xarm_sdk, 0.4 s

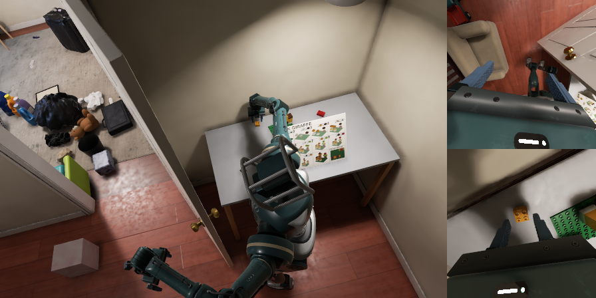R 253 -736 53, 0 0 -100, -97 -23 0, 47. L 431 367 491, 0 0 -100, 0 -100 0, 110. Base. Camera -2 508 1625, 23 -52 -82, -97 -20 -14
right.set_servo_cartesian([252.8, -736.0, 52.7, 179.7, -0.2, -76.8])
right.set_gripper_position(366)
left.set_servo_cartesian([431.1, 367.4, 491.2, 180.0, 0.0, 0.0])
left.set_gripper_position(850)
base.move(0.0, 0.0, 0.0)

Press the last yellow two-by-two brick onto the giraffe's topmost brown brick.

right.set_servo_cartesian([253.1, -736.2, 21.9, 179.6, -0.2, -76.7])
right.set_gripper_position(57)
left.set_servo_cartesian([431.3, 367.2, 491.1, 180.0, 0.0, 0.0])
base.move(-0.1, 0.0, 0.0)
